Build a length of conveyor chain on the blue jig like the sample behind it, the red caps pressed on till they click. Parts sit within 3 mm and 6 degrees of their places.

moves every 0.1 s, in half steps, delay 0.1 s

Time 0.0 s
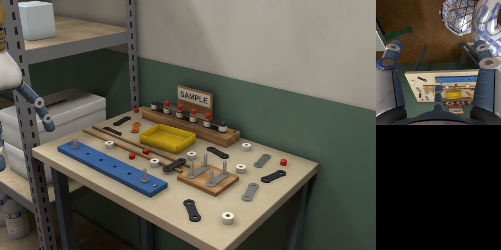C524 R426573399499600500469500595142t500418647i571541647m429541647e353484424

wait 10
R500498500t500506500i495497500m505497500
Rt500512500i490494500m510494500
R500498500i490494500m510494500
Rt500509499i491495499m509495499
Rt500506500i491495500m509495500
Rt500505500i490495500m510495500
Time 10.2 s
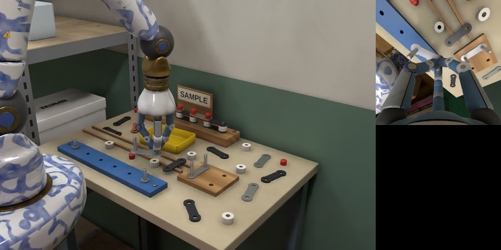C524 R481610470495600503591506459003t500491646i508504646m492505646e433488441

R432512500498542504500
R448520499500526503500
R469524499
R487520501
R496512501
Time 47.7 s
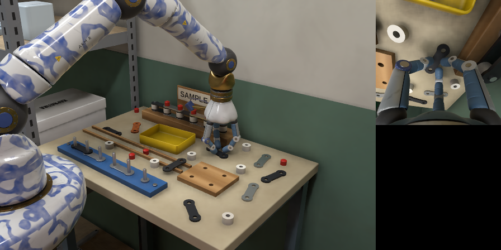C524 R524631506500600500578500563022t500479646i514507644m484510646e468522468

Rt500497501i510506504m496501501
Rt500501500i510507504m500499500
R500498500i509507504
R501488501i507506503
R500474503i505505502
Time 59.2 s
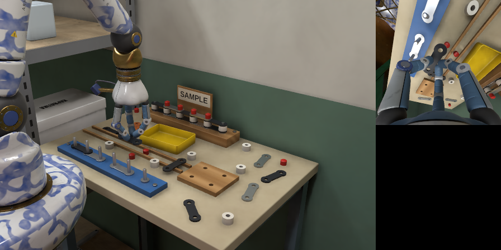C524 R463611489500600501565499576007t500480646i505504645m494504645e428488444

R447512486
R472520493
R490518498
R497510500
hold
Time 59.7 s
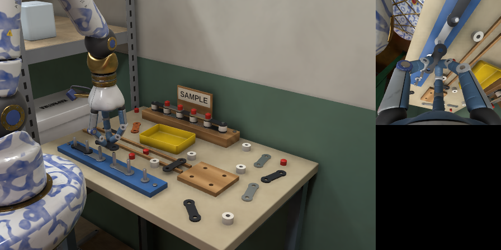C524 R451614486500600500564500577007t500480646i505504645m494504645e424487442

hold
hold
R500500500
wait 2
R500504500499500501500
R500510500497500503500
R501512501496500504500
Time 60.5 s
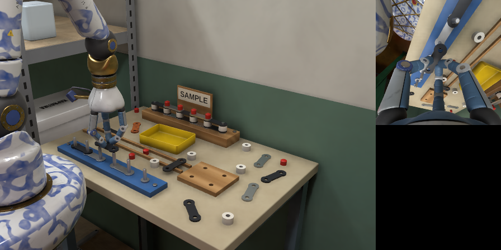C524 R451615486499600500564500577007t500480646i505504645m494504645e425487443

R501512501497500506500
R501516501497498506500
R500520500496498504500
R500528500497500503500
R500530500
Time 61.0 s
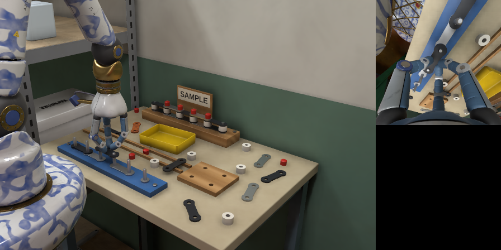C524 R451619486495600496563506577007t500480646i505504645m494504645e429489448

R500528500
R500522500m517489487
R500512500t500513494i489492491m510493492
R500504500t500504498i504501499m496501499
Rt500497500i514507502m486507502
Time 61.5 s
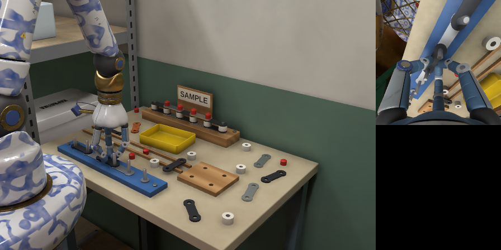C524 R451626486495600496563507577007t500480646i505504645m494504645e433492453

Rt500495500i515507502m485507502
Rt500494501i514507503
Rt500495501i507503501m494503501
Ri502501500
Rt500499500
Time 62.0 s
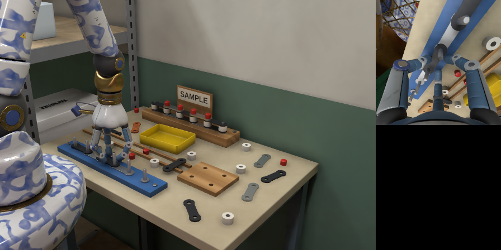C524 R451626486495600496563507577032t500475647i521512647m480511646e433492453

R500496500t500501500
R500480500
R501462499t500499500i502501500m498501500
R503446494
R512440489500504500500m498501500
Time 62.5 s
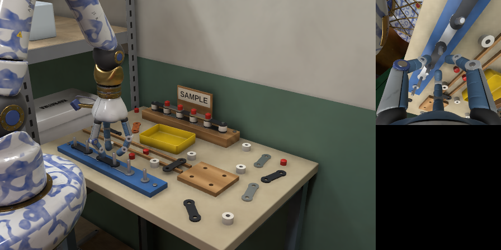C524 R451620486495600496563506577034t500475647i521512647m478512646e430490450

R535452468499512499500i501501500
R562472446499520499500
R579490433500526497500
R583502427500530497500
R584508426499530496500
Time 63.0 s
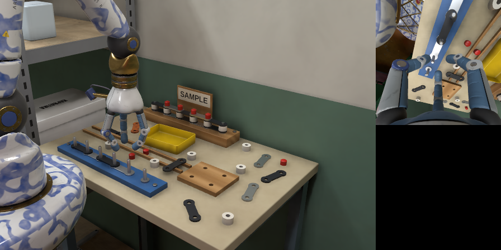C524 R465611473495600498575505566037t500474647i523513647m477513646e427487439

R586510425499530496500
R587510426499532496500
R586510425500532494500
R587508426500532494500
R584510426502530496500
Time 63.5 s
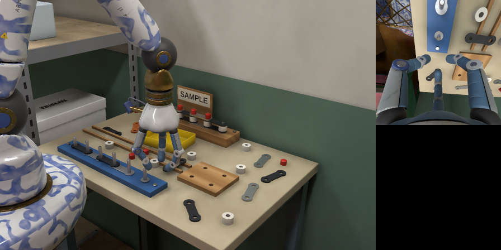C524 R487614453498600499591503541037t500474647i523513647m477513646e436489438

R578514431502526496500
R569518439500522497500
R550522457500512497500
R532522473
R516516488
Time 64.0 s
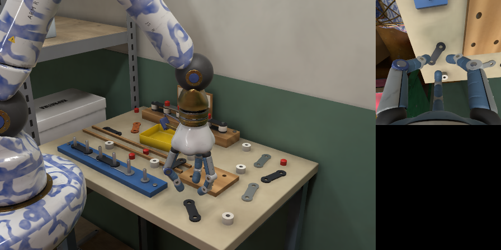C524 R505618437499600501597501523037t500474647i523513647m477513646e450494437

R504510496499500499500
hold
R500500500
hold
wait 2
R497516500
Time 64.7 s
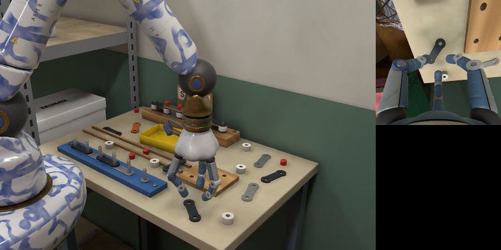C524 R506620436500600500597500523037t500474647i523513647m477513646e453495437

R496532498
R497542500
R499542501
R500532500
R500518500
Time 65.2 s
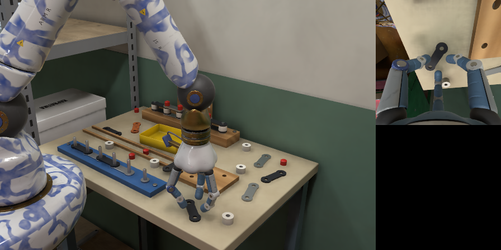C524 R506628436500600500597500523037t500474647i523513647m477513646e458499438

R500508500
R500504500t500503500i498499500m502499500
Rt500504500i496497500m504498500
Rt500505500
Rt500505500i496497500m504498500
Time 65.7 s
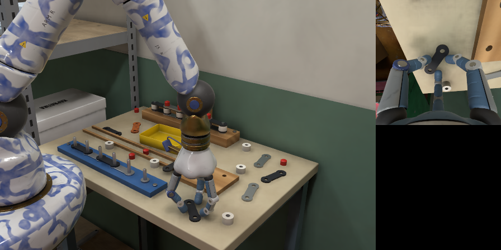C524 R505630436500600500597500524032t500476646i521512647m479512646e460500438

Rt500504500i496498500m504498500
Rt500504500i496498500m504498500
Rt500499500i496498500m504498500
Rt500499500i496497500m504498500
Ri495497500m504497500
Rm504497500
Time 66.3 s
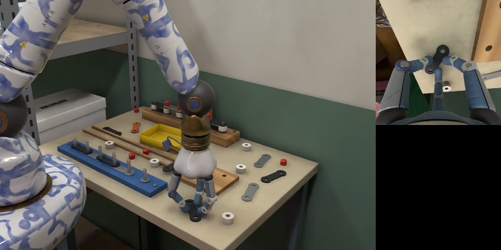C524 R506630436500600500597500524023t500478646i516509647m485509646e460500438

Ri495497500m504497500
Ri495497500m504497500
Ri495497500m504497500
Ri495497500m505497500
Ri495496500m505497500
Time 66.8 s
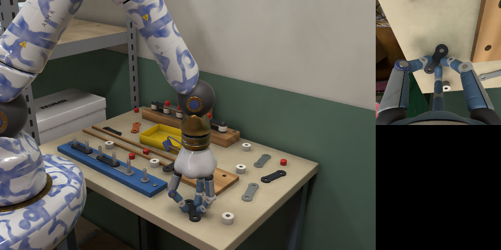C524 R506630436500600500597500524016t500477647i511507647m489507647e459500438

Ri495496499m505497499
hold
Rt500508497i492495495m507495495
hold
hold
Ri493495495m507495495
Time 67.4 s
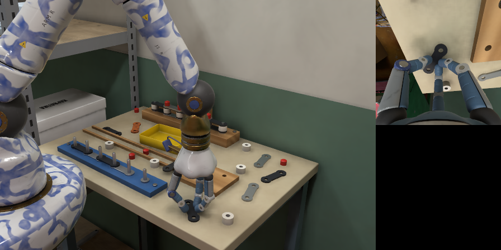C524 R506630436500600500597500523008t500479646i506505647m494505646e459500438

Rt500506498i492494494m508494495
Ri491493494m509494494
R500502500t500507497i490493493m510493493
R497486503t500508497i489492492m511493492
R490466507500496500500t500509497i488492492m512492492
R468450527500480500500t500511496i487492491m513492492
R447444549500464500500t500512495i486491490m514492491
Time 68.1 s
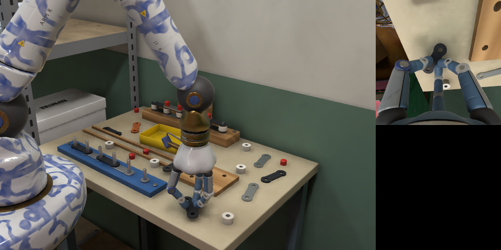C524 R505627437500600500597500525007t500479646i506504646m494504645e456498438

R433450564500456500500t500513494i485491489m515491490
R425458572500452500500i484490489m516491489
R420464573500450500500t500514493i483490488m517490488
R422468571499452501500t500515493i482489487m517490487
R426476567499458501500t500516492i481489486m518489486
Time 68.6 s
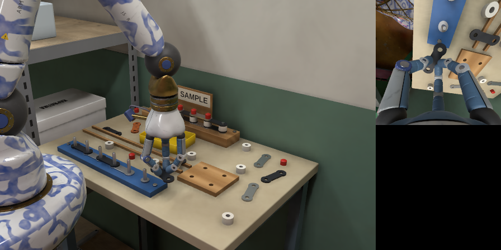C524 R487614454501600500580499560007t500479646i506503646m495503645e437489437

R436486561501468501500t500517492i480488485m519489486
R454502545501482501500t500518491i479488484m520488484
R473516527
R490518512
R497512503501500501500
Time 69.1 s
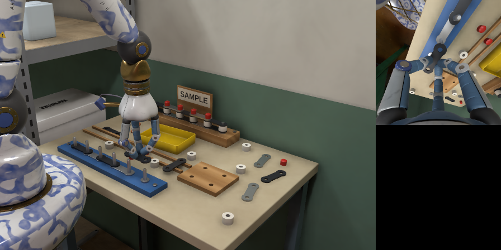C524 R473613468501600500563500578006t500479646i505503645m495503645e430487437

hold
hold
hold
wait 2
R501504501499500501500
R500510503498500504500
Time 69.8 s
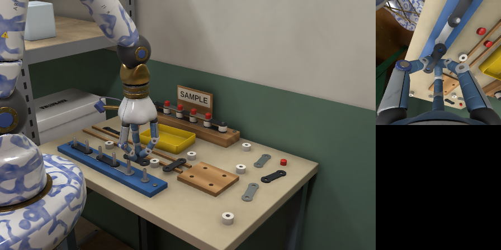C524 R472614468500600500563500578006t500479646i505503645m495503645e431487438

R500512503497500506500
R501512501497502506500
R500516500497502506500
R500522500
R501526501499500501500
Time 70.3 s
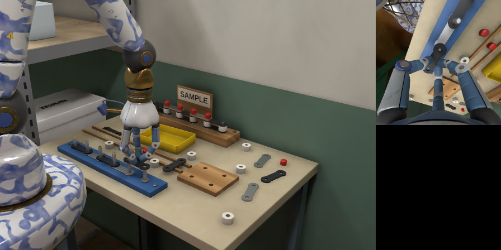C524 R472618468495600498563505577006t500479646i505503645m495503645e435489442

R500530500499500501500
R500528500
R500522500i480488485m519488485
R500512500t500513494i488493490m512493490
Rt500504498i503502498m497502498
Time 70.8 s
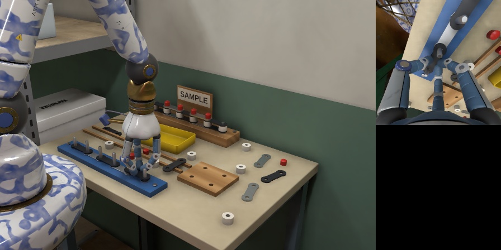C524 R473625468494600497563506577006t500479646i505503645m495503645e441492446

R500500500t500498500i514508501m486508501
R500500500t500497500i515508502m485508502
Rt500496501
Rt500496501
hold
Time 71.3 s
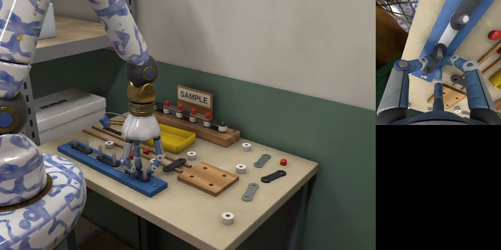C524 R472626468494600497563506577027t500478646i518511646m482511646e441493447

hold
R500484500
R500464500t500496501i503502500m497502500
R500448497t500497500
R507442493t500499500
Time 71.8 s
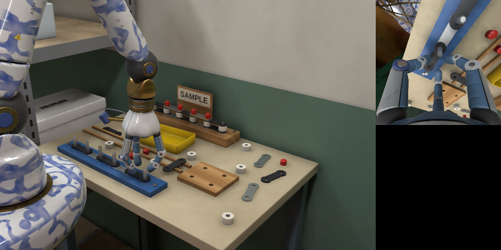C524 R473622468494600497563506577034t500474647i521512647m479512646e439491445

R529450476
R553466457501500499500
R569486445500500497500
R576498438500500497500
R581504434500500497500
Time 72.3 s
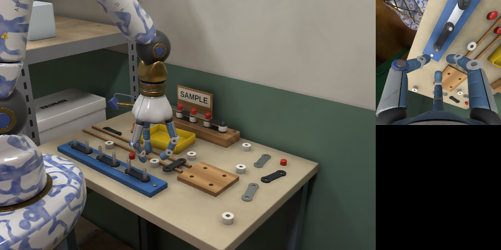C524 R482611460495600498563505577038t500473647i523514647m476514646e435488438

R582506433502500496500
R581508434
R579508436500500494500
R579508436
R578510437502500496500
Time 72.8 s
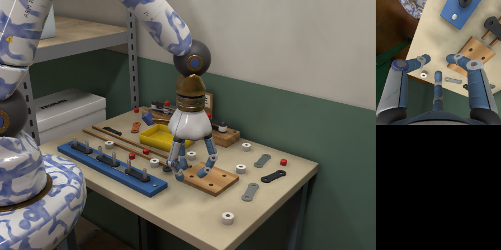C524 R504613442497600499563502577038t500473647i523514647m476514647e448493435

R571514441
R562516449500500497500
R544518465
R526520479
R513516491
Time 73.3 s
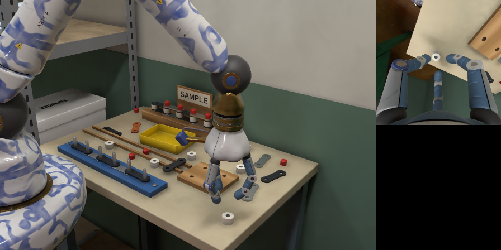C524 R521617428499600500563501578038t500473647i523514647m476514647e461500431

R504510496
hold
hold
hold
hold
hold
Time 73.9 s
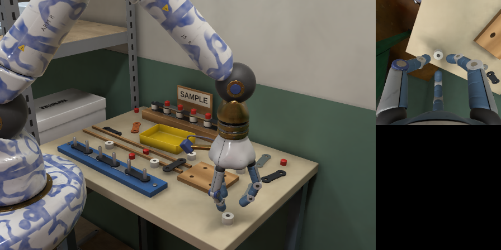C524 R523619426499600500563500578038t500473647i523514647m476514647e463501431

R499516501
R497532503
R499540501
R500540500500500497500t500503500i497498500m502499500
R500530500t500506500i496497500m507496500
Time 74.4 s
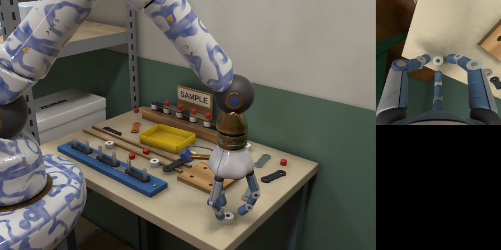C524 R523626426500600500563500578038t500473647i523514647m476514647e466503431

R499518499i496497500m509495500
R499508499t500506500i495497500m504498500
Rt500505500i495497500m504498500
Rt500502499i498499499m502499499
Rt500506497i492496496m509494496
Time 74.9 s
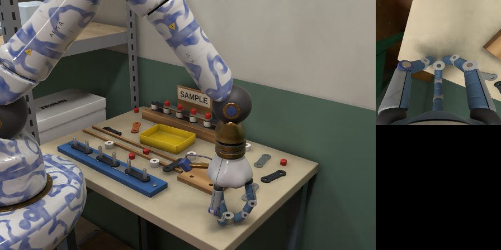C524 R523630426501600500563500578023t500481647i517510647m483510647e468505431

Rt500511495i486492493m515491493
Rt500513494i484491491m517490491
Rt500513494i484491491m517491491
Ri485492492
Rt500511494m516491491
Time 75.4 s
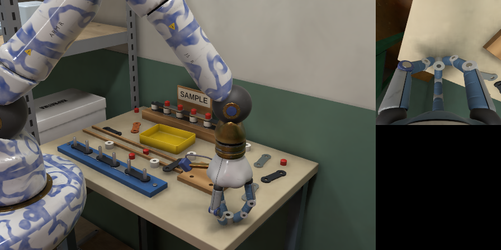C524 R522630426501600500563500578018t500483646i516508646m485508646e468505431

Rt500511495i486492493
Rm515492492
hold
R499496501
R497482503
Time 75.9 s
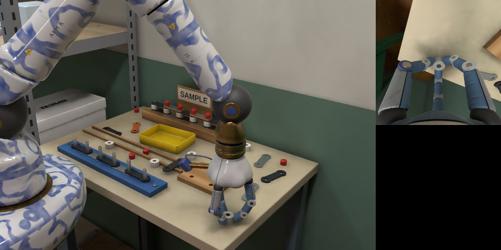C524 R522630426501600500563500578019t500483646i516508646m486509646e468505431

R490466507500502500500
R465454524500506500500
R440452544500510500500t500510496i486493493
R422460557499514499500
R414470563497516500500i487493493m514492492
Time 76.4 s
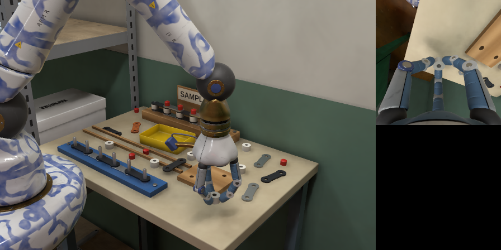C524 R513620433502600500567499574019t500483646i516508646m486509646e458498433

R411476563499516501500
R412478564500514500500t500509496i488494494m513492493
R412478564500514500500
R412480564500514500500m512493493
R418486559500514500500t500508496i489494495
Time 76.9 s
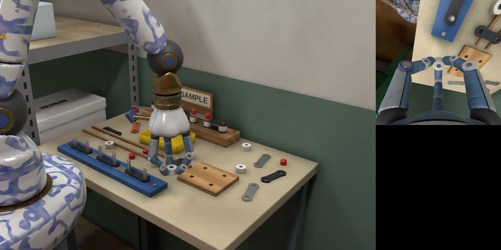C524 R490613451503600498577499564019t500483646i516509646m485508646e438489437

R427496553499510501500m512493494
R450510537
R471520521501502501500
R487518509t500509496i488494494m513492493
R497510503
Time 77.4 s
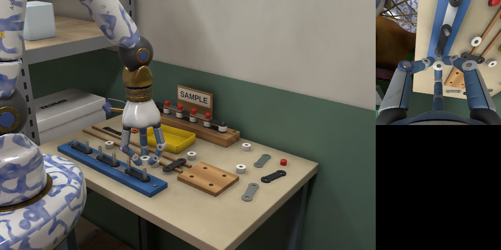C524 R476615461503600497581499559019t500483646i516508646m485508646e430487438

hold
R501502499
hold
R500500500
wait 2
R500504500
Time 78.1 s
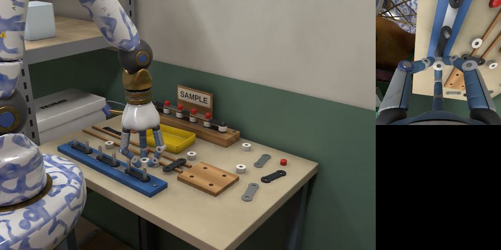C524 R476616461503600498581499559019t500483646i516509646m485508646e431488438

R500510500501500501500
R500514500
R500514500501500501500
R500518500
R500524500
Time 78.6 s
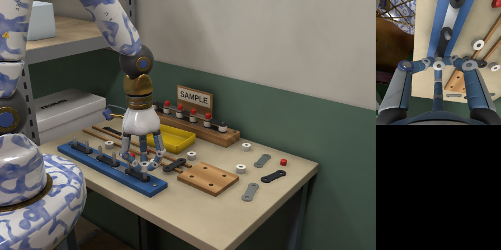C524 R476619461502600498581499559019t500483646i516509646m485508646e433488440

R500526500
R500522500t500507497i491495496m511494495
R500514500t500502499i497498499m504498499
R500506500t500499500i501500500m499500500
Rt500499500i501501500m499501500
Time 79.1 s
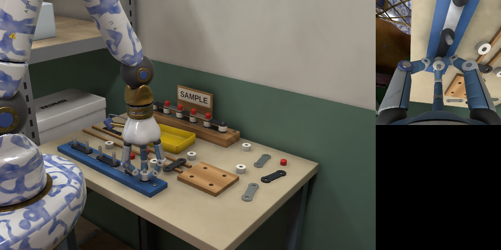C524 R476624461502600498581499559020t500482646i517509646m485508647e438490444

Rt500498500i501501500m498501500
Rt500498500i502501500m498501500
Rt500495500i504503500m495503500
R500500500
hold
R500496500t500498500
